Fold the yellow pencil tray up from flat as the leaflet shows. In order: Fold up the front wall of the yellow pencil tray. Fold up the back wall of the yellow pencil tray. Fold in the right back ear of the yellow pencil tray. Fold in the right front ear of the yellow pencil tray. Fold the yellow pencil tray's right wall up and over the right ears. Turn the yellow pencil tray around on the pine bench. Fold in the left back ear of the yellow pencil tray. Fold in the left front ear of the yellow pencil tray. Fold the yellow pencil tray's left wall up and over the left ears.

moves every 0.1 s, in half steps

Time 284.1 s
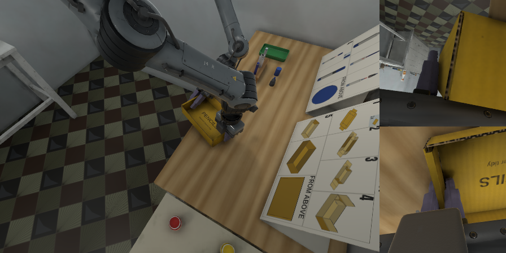C557 R528659339500600500443500582011e472542324 L494656378435563459557506418017e517562456

L494492502
L496488502496502504523
L504490504496502492500
L512494508497500482500
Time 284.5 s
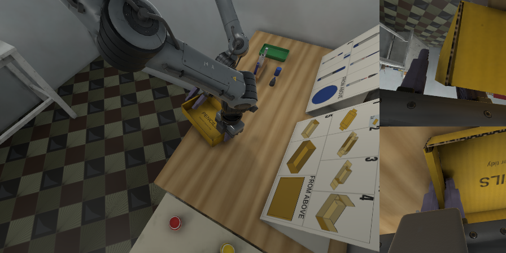C557 R528659339500600500443500582011e472542324 L494654379437565458557503418040e517562459

L508498508498500488500
L502500502498500496500
hold
hold
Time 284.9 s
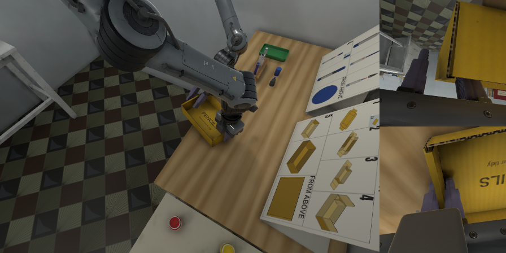C557 R528659339500600500443500582011e472542324 L495654379439567458557500418040e517562463

L512472510
L525440519
L535424525
R498500500500502500500 L533420527
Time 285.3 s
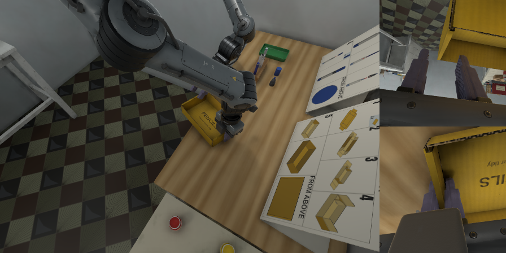C557 R528659339500600500443500582011e472542324 L501641383440567457557499418040e520560472

R500500498500510500500 L529422535
R502500496500518500500 L520428543
R504502494500526500500 L502440554
R504502492500530500500 L486452563
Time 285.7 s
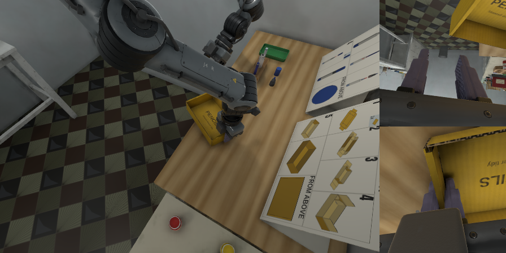C557 R529659338500600500457500590011e472543324 L503626394440568458557499418040e523555486

R502500494500532500500 L472466567e481482573
R502500496500534500500 L464476565
R502502496500536500500 L464484553
R502500498500538500500 L473492539
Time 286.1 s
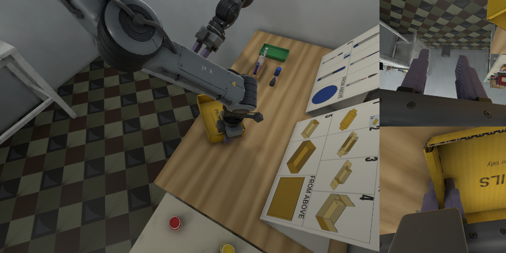C557 R529659337500600500483500598011e471544325 L496621407439567458557500418040e519551501

R502500500498538500500 L487496520
R500500502498536500500
R502500506500532500500 L500500500
R502500506500530500500
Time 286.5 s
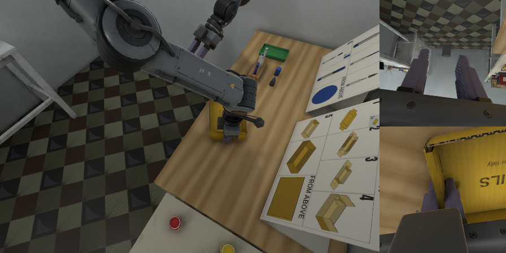C557 R529659338500600500510500600011e470545326 L495621409439567458557500418040e518550504

R502500508500526500500
R500502508500520500500
R500500504500512500500
hold
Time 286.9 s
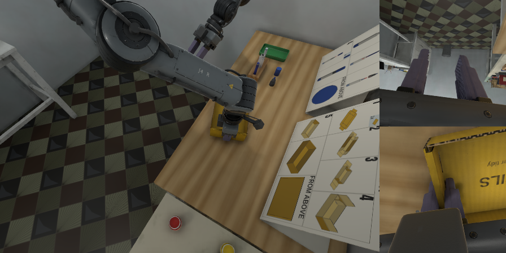C557 R529659339500600500522500597011e469546327 L495621409439567458557500418040e518550504

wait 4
L502500498
hold
hold
hold
R500500500500500500519
hold
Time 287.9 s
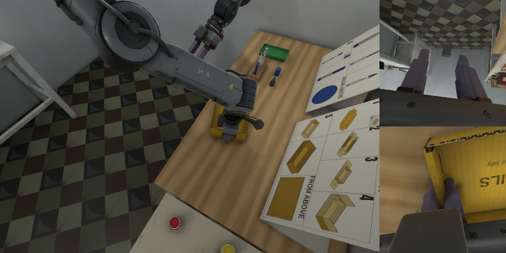C557 R529659339500600500522500597011e469546327 L495621409439567458557500418040e518550504

hold
hold
hold
hold
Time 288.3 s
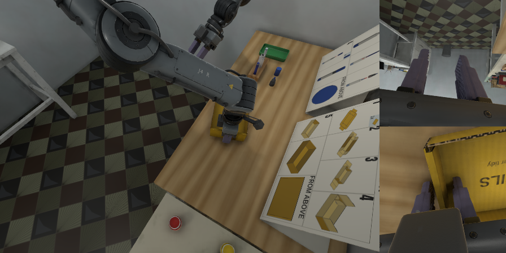C557 R529659339500600500522500597030e469546327 L495621409439567458557500418040e518550504

R500488500e492504492
R500466500
R500442498
R500420498
